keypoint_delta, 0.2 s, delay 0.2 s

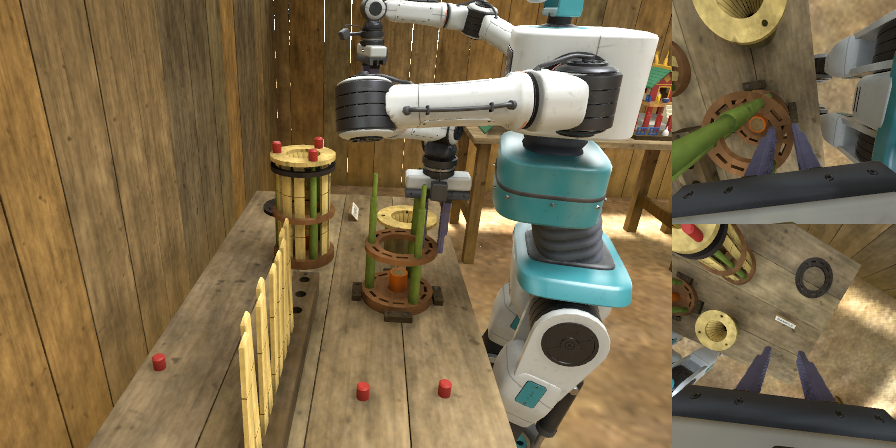R 101 260 1428, 0 100 0, -24 0 97, 48. L 214 471 936, 0 100 1, 100 0 -9, 29. Base. Camera 608, 1 41 91, 100 -2 0

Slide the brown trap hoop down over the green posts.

L499501499515500499487500502 B500500500
